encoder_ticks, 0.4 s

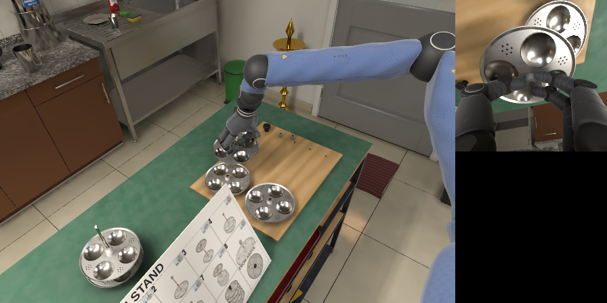R joints 120 40 -116 98 -69 9 62, 877 -256 130, 27 5 -96, 5 100 7, 8, tips 0 -19 159, 15 14 161, -15 10 160. Torso joints 571. Base. Camera 175 240 894, 62 -40 -68, -58 -81 -4
3412,2502,724,3167,1264,2154,2748,8,0,-19,159,15,14,161,-15,10,160,571,0,0,2048

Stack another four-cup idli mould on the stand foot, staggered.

3421,2433,762,3187,1261,2178,2802,0,0,-5,150,15,-2,151,-15,0,155,571,0,0,2048
